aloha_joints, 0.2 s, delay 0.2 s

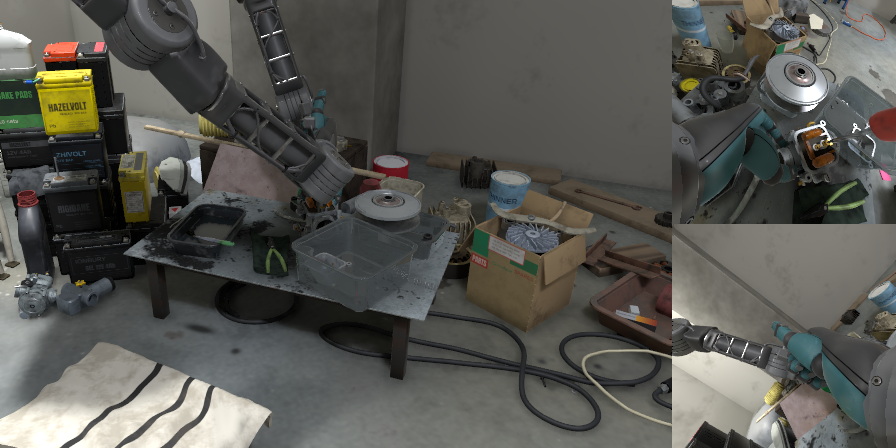R joints 37 0 -57 19 142 -80 -44, 429 60 242, -69 72 0, 72 69 4, 0, tips 68 94 80, 23 43 66, 5 43 66, -11 38 62. L joints 58 15 -136 52 57 9 116, 478 64 58, -28 -69 -66, -89 -8 46, 18, tips 16 -22 124, 16 -65 124, 6 -45 62, -10 -43 56. Torso joints 8. Base. Camera 459 -1126 639, 4 89 -46, 100 -4 2
[1.010, 0.261, -2.381, 0.914, 0.989, 0.156, 2.017, 0.18, 0.016, -0.022, 0.124, 0.016, -0.065, 0.124, 0.006, -0.045, 0.062, -0.010, -0.043, 0.056, 0.640, 0.002, -1.001, 0.324, 2.484, -1.405, -0.769, 0.00, 0.068, 0.094, 0.080, 0.023, 0.043, 0.066, 0.005, 0.043, 0.066, -0.011, 0.038, 0.062, 0.008, 0.000, 0.000, 0.000]

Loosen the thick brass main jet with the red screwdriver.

[1.009, 0.262, -2.381, 0.914, 0.989, 0.157, 2.016, 0.03, 0.015, -0.036, 0.121, 0.017, -0.056, 0.122, 0.006, -0.045, 0.063, -0.010, -0.042, 0.056, 0.630, 0.001, -1.016, 0.308, 2.514, -1.430, -0.761, 0.00, 0.064, 0.096, 0.080, 0.023, 0.044, 0.062, 0.005, 0.045, 0.061, -0.012, 0.040, 0.057, 0.008, 0.000, 0.000, 0.000]
